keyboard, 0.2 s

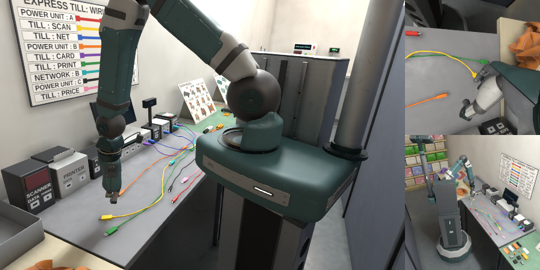R -266 456 685, -31 74 60, 18 67 -73, 32, tips 16 13 112, 16 78 110, 7 43 74. Base. Camera 1343, 2 36 93, 100 -5 0

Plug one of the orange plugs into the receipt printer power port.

> d1 w11 k2 e19 j5 x14 thumb 1 9 -1 index 1 -8 0
